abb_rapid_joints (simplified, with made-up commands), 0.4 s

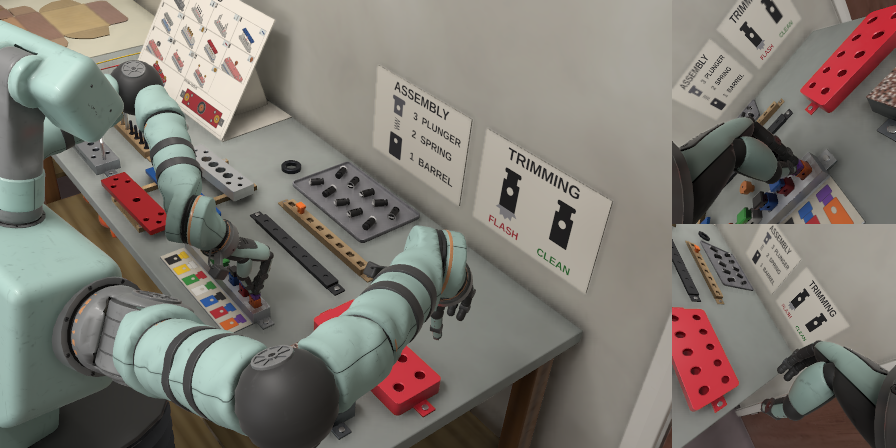R joints 68 124 -56 119 122 -51 23, 450 -425 193, 0 -1 -100, 99 17 0, 37, tips 13 14 105, 18 65 105, 3 64 106. L joints 112 26 -91 119 86 -101 145, 406 -74 61, 1 0 -100, -98 18 -1, 0, tips 10 -33 104, 18 -38 104, 3 -39 104. Torso joints 160. Base. Camera -229 -843 934, 59 55 -60, 69 -72 3
T_ROB_R: MoveAbsJ [67.6,124.4,-55.8,118.8,122.1,-50.8,22.6], v10, fine, tool0;
T_ROB_R: g_MoveTo 37.5;
T_ROB_R: Set_thumb [12.9,14.5,104.8];
T_ROB_R: Set_index [18.2,64.8,105.3];
T_ROB_R: Set_middle [3.3,64.3,105.6];
T_ROB_L: MoveAbsJ [112.0,25.7,-90.6,119.1,86.0,-101.1,145.0], v10, fine, tool0;
T_ROB_L: g_MoveTo 0.0;
T_ROB_L: Set_thumb [10.4,-33.5,104.0];
T_ROB_L: Set_index [17.8,-37.7,103.9];
T_ROB_L: Set_middle [3.3,-38.6,103.6];
Set_torso [160.0];
Set_base [0.0,0.0,0.0];

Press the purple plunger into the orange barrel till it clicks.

T_ROB_R: MoveAbsJ [67.8,124.8,-55.7,119.1,122.4,-50.9,22.6], v10, fine, tool0;
T_ROB_R: Set_thumb [13.0,14.2,104.8];
T_ROB_R: Set_index [18.1,64.7,106.0];
T_ROB_R: Set_middle [3.3,64.4,105.6];
T_ROB_L: MoveAbsJ [113.1,26.9,-90.0,120.4,87.7,-101.1,144.8], v20, fine, tool0;
T_ROB_L: Set_thumb [13.7,-41.3,102.0];
T_ROB_L: Set_index [16.7,-37.0,103.0];
T_ROB_L: Set_middle [3.3,-39.8,103.8];
Set_base [0.1,0.0,0.0];
